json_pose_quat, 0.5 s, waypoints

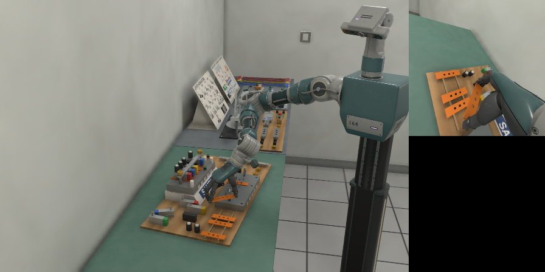R 459 -354 114, 0 -2 -100, 87 -50 1, 91, tips 15 -6 124, 24 100 126, 6 100 125, -10 41 58, -22 41 52. Base. Camera 1581 572 959, -69 -62 -38, -67 74 -1
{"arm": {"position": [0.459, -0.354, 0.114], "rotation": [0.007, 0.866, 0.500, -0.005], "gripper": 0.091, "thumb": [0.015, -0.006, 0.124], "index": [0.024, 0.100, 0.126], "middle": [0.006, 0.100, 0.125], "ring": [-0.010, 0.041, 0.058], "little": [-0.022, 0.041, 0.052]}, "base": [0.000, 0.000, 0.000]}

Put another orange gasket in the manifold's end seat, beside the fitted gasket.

{"arm": {"position": [0.395, -0.384, 0.127], "rotation": [0.000, 0.682, 0.731, -0.003], "gripper": 0.076, "thumb": [0.015, 0.000, 0.126], "index": [0.023, 0.096, 0.127], "middle": [0.006, 0.099, 0.125], "little": [-0.021, 0.042, 0.052]}}
